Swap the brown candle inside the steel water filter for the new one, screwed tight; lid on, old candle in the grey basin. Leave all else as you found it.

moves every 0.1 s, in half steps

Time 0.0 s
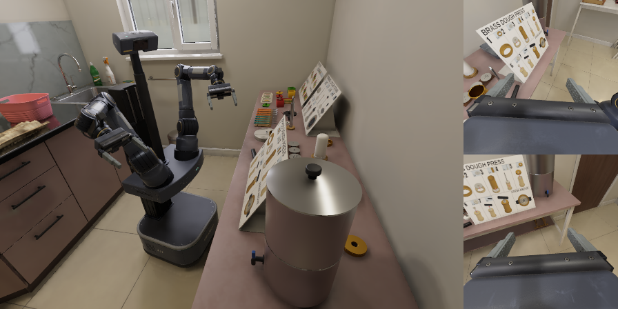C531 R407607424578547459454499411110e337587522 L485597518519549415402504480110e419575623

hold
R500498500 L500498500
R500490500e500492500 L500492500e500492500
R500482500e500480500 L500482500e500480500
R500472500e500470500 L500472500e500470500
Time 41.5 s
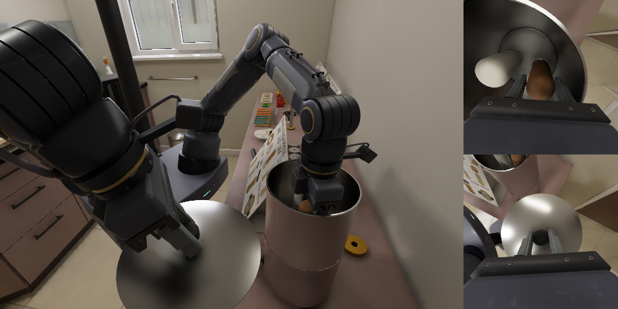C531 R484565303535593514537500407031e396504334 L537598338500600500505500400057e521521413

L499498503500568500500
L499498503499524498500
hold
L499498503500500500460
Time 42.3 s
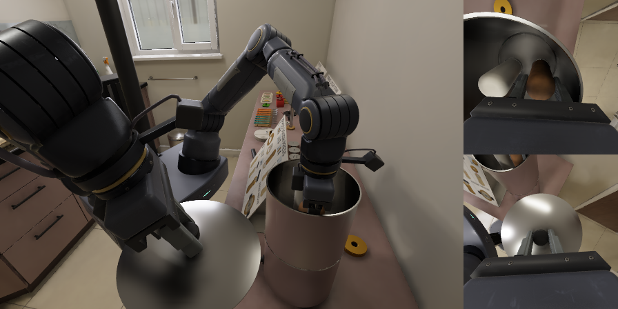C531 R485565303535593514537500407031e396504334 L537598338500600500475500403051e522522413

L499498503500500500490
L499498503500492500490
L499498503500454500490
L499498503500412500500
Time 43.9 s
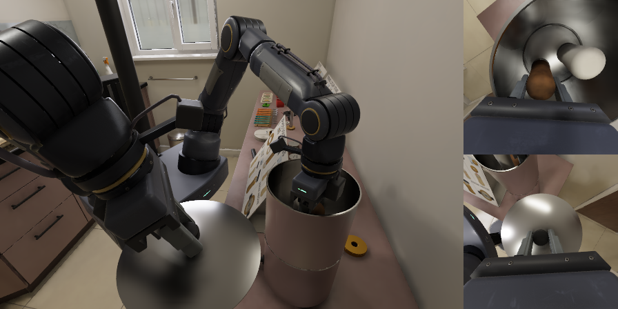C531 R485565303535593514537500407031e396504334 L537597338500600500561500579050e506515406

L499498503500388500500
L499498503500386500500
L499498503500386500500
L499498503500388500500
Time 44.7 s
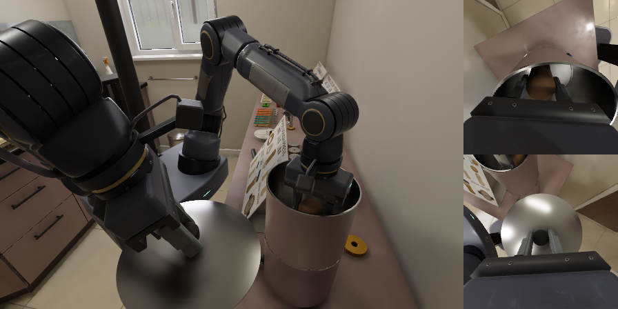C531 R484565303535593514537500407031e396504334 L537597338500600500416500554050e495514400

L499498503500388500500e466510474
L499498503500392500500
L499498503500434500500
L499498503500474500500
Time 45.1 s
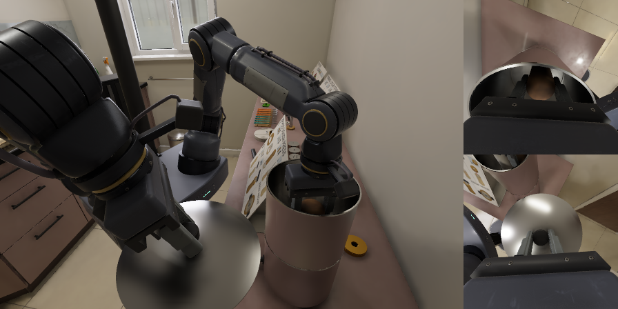C531 R484565303535593514537500407031e396505334 L537597338500600500400500495050e489516396

hold
hold
L499500503500500500510
L499500503500500500507
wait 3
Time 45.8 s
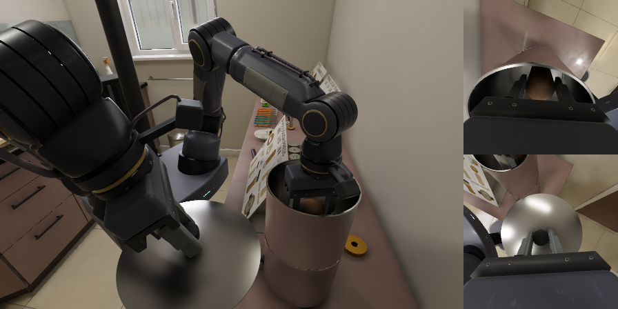C531 R484565302535593514537500407031e396505334 L537597338500600500400500495057e489516396

L501498504
L501498504500508500500
L500498504500546500500
L499498503500588500500
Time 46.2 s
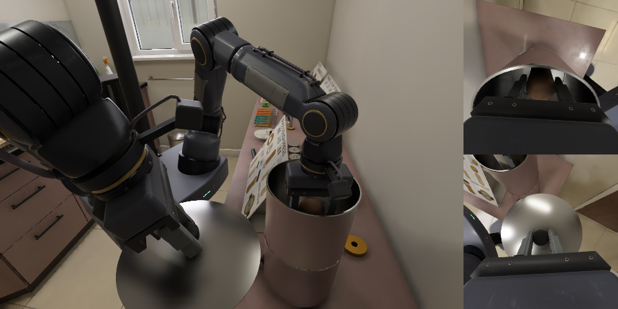C531 R484565302535593514537500407031e396505334 L537597338500600500402500518057e490516397

L499498503500608500500
L501498504500612500500
L500498504500614500500
L499498503500614500500
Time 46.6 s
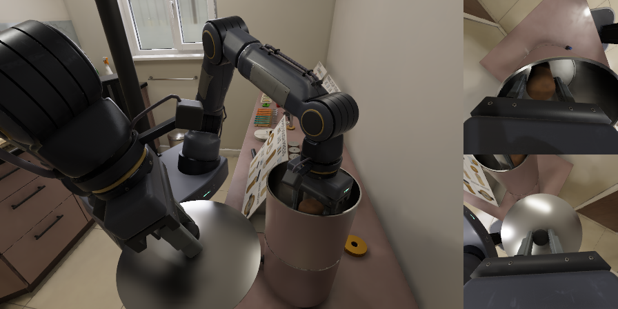C531 R484565303535593514537500407031e396505334 L537597338500600500447500585057e496515401

L499498503500612500500
L501498502500612500500
L499498503498612501500
L499498503500614500500
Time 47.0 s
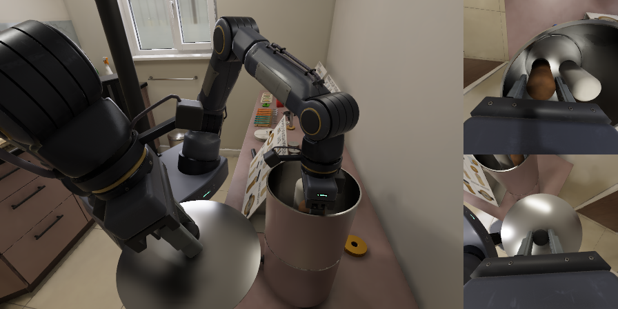C531 R484565303535593514537500407031e396505334 L537597338500600500527500596057e502514404

L500500504500612500500
L499500503500612500500
L499498503500614500500
L499498503500614500500
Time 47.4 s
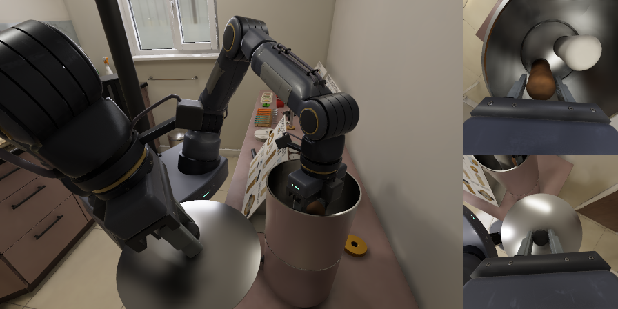C531 R484565303535593514537500407031e396505334 L537597338500600500589500545057e507515407

L499498503500614500500
L500498504500614500500
L499498503500612500500
L499500503500612500500
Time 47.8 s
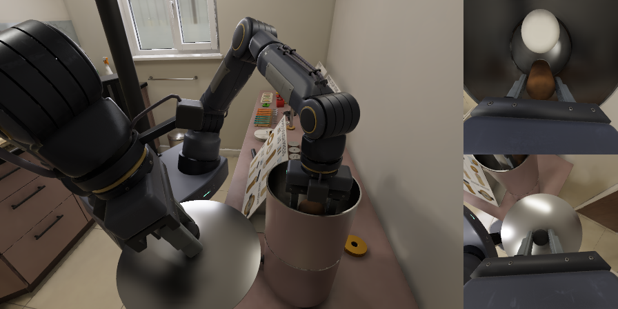C531 R485565303535593514537500407031e396505334 L537597338500600500597500474057e513517410

L499500503500614500500
L499500503500616500500
L499498503500614500500
L501498502500614500500
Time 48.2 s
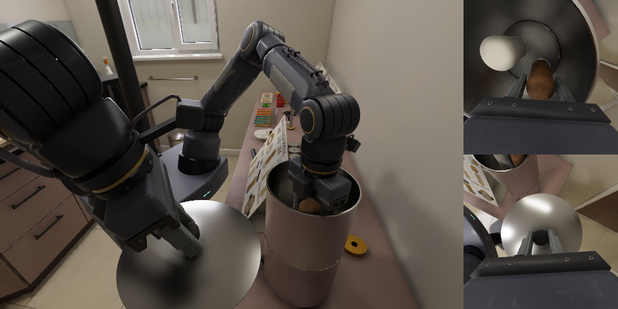C531 R485565303535593514537500407031e396505334 L537597338500600501535501406057e518519412

L501498502500612500500
L499498503498606501500
L499498503498568501500
L500500504
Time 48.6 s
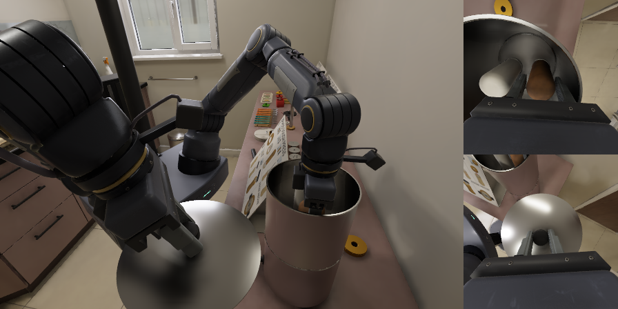C531 R485565303535593514537500407031e396505334 L537597338500600500475500403057e522522414

hold
L499498503500500500460
L499498503500500500460
L499500503500500500460
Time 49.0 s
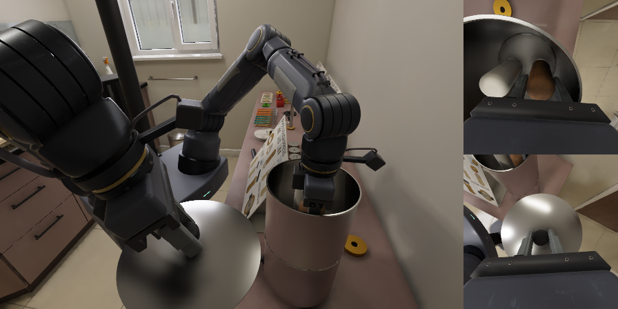C531 R485565303535593514537500407031e396505334 L537597338500600500475500403051e522522414

L499500503500500500460
L499500503500492500490
L499500503500452500490
L499500503500412500490
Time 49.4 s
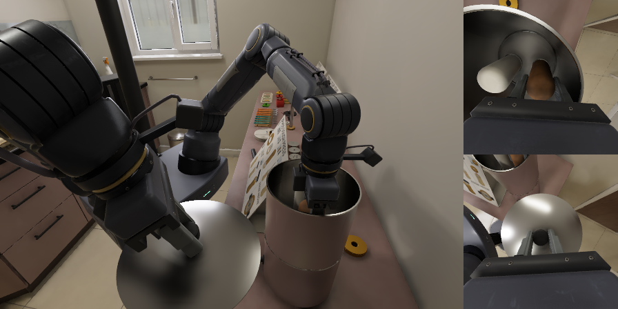C531 R485565303535593514537500407031e396505334 L537597338500600500498500400050e521521413

L499500503500392500500
L499500503500386500500
L499500503500388500500
L499500503500388500500
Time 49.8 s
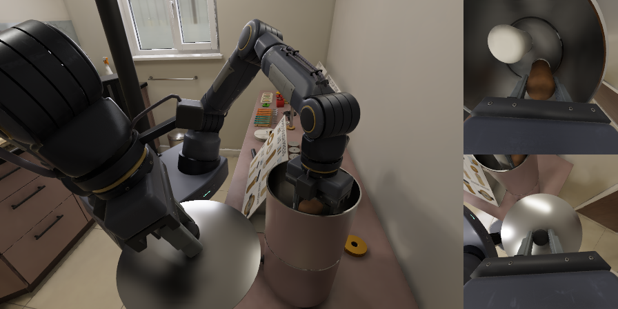C531 R484565303535593514537500407031e396505334 L537597338500600500572500431050e516519412

L499500503500386500500
L499500503500388500500
L499500503500388500500
L499500503500386500500
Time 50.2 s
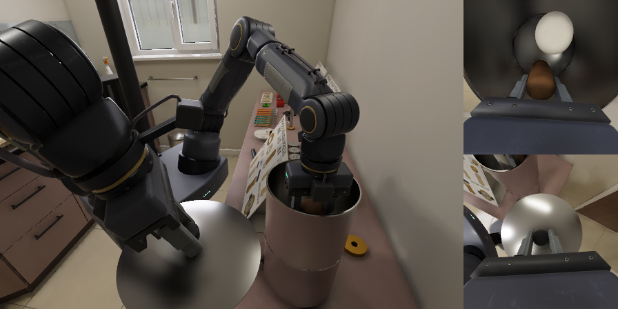C531 R484565303535593514537500407031e396505334 L537597338500600500600500507050e511516409

L499500503500386500500
L499500503500386500500
L499500503500388500500
L501500502500386500500
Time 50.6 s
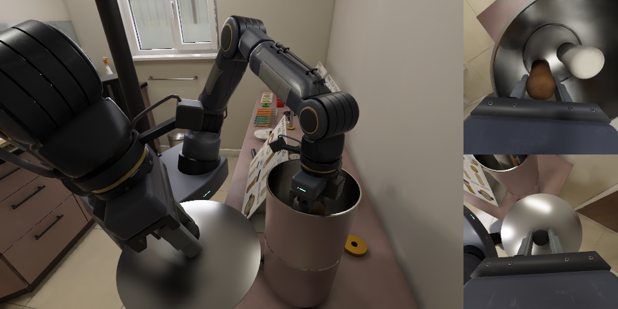C531 R484565303535593514537500407031e396505334 L537597338500600500561500579050e506515407

L501500502500386500500
L501500502500388500500
L501500502500386500500
L499500503500388500500e470500479
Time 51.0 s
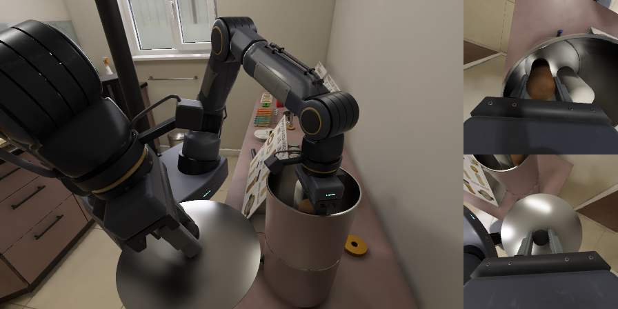C531 R484565303535593514537500407031e396505334 L537597338500600500482500598050e501514403

L499500503498386501500
L499500503498386501500
L501500502500388500500
L500500504500386500500
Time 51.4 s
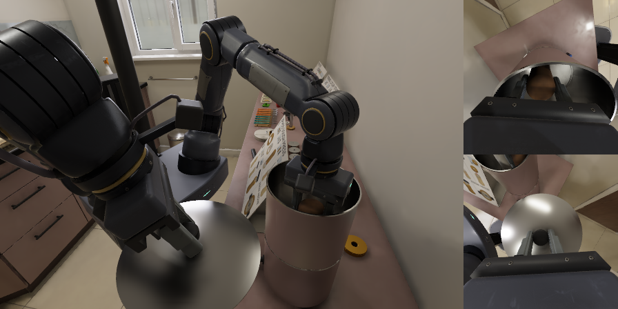C531 R484565303535593514537500407031e396505334 L537597338500600500416500554050e494515400

L500500504500386500500
L499500503500394500500
L499496503500432500500
L499492503500474500500
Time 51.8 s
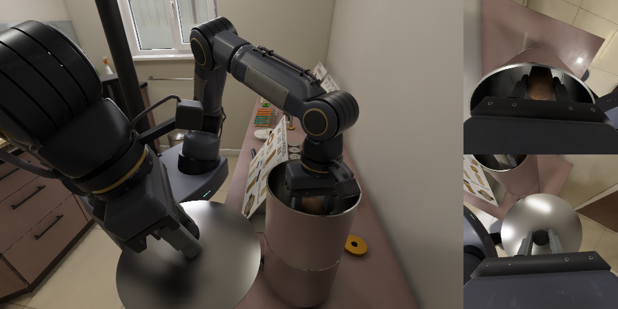C531 R484565302535593514537500407031e396505334 L537597338500600500400500495050e489516396

hold
hold
hold
L499482503
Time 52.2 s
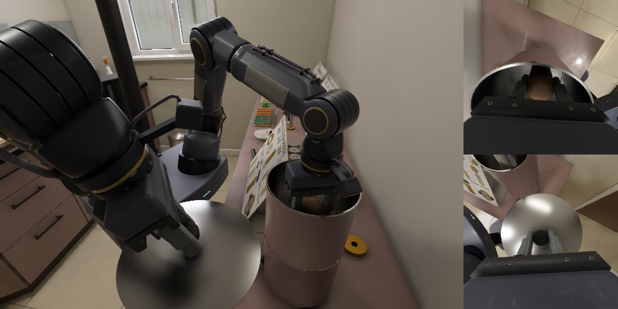C531 R484565302535593514537500407031e396505334 L537596338500600500400500494050e489515396

L499466503
L501448504
L500430504
L500408504
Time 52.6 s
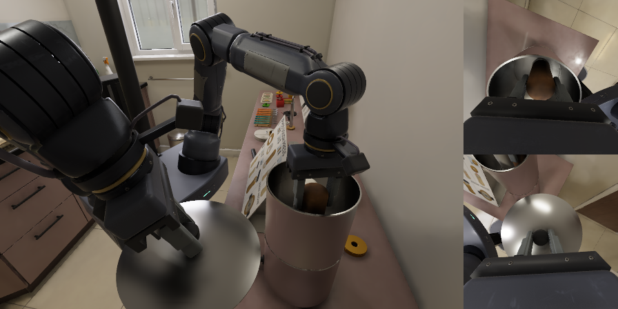C531 R484565302535593514537500407031e396505334 L537586338500600500400500494050e489514399

L498396505497500499500
L494392511488500492500
L490390519477500485500
L491394527472500483500
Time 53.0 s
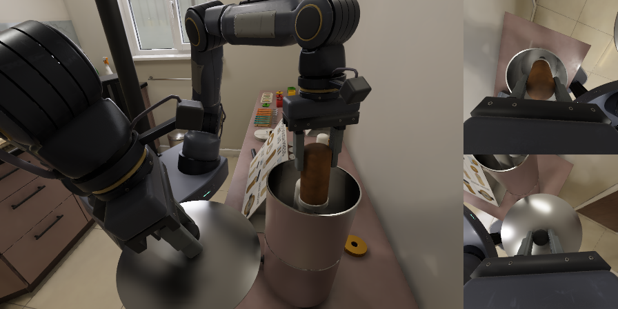C531 R484565302535593514537500407031e396505334 L536561340507599489400506494050e486507408

L502400533472498483500
L534426543478488487500
L565454556486478491500
L584478566490472495500
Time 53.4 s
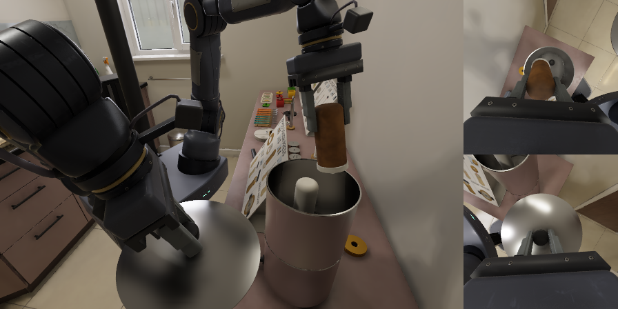C531 R485565303535593514537500407031e396505334 L545548350518596476403514482050e484500422

L587490569491470495500e515496522
L585502574494470496500e514498518
L581512576494472496500e517498517
L579522581497472497500
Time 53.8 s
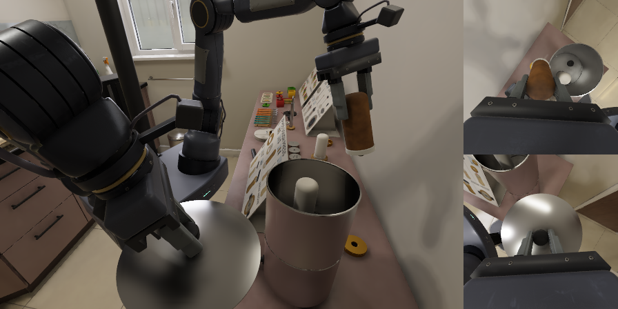C531 R485565303535593514537500407031e396505334 L563549365525594476409514461050e487500427

L570532580499472498500
L564540580499472498500
L557546581497474499500
L551554581497476499500
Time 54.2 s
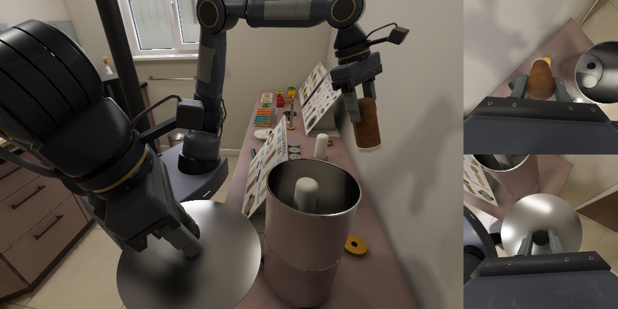C531 R485565303535593514537500407031e396505334 L577559382530594481419514444050e491500430

L549560582497478499500
L541564576498480501500
L536566576496478501500
L534572577496478501500
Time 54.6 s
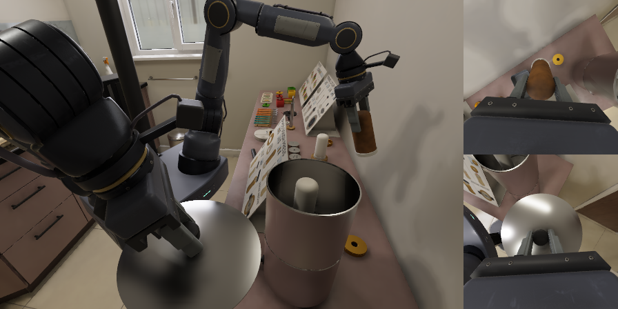C531 R485565303535593514537500407031e396505334 L587574398532593484429512431050e495500433

L531572574496480501500
L528576571496482500500
L523580570493482498500
L520580567491484499500
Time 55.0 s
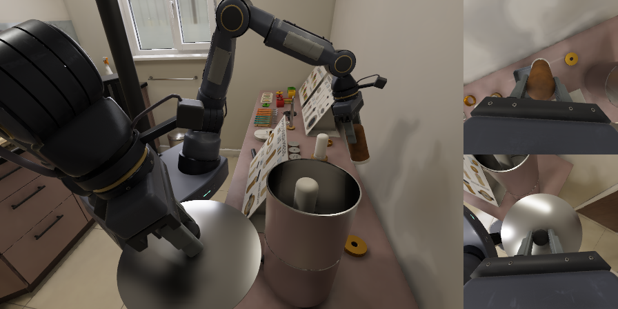C531 R485565303535593514537500407031e396505334 L593591413534593484439509421050e502503434

L517582566491484499500
L515580565490486497500
L515582565490486497500
L513574560491486499500
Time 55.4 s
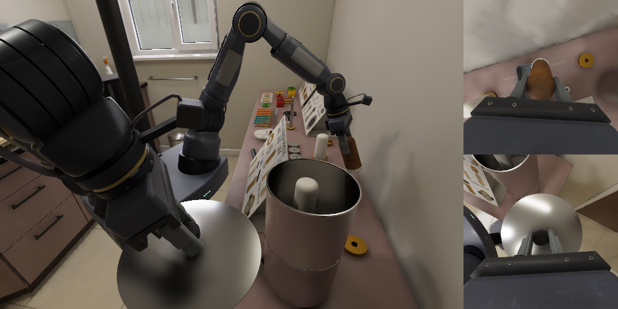C531 R485565303535593514537500407031e396505334 L597609426536591482448504415050e512507437

L511566551491486499500
L508548536493490498500
L504532526496494500500
L501514514
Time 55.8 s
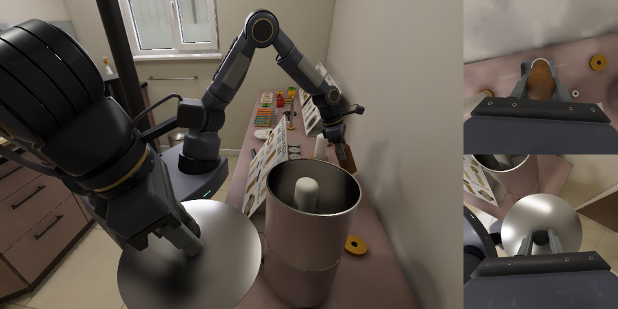C531 R485565303535593514537500407031e396505334 L599619433537591480453500412050e520511442

hold
hold
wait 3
L497496499
L497496497
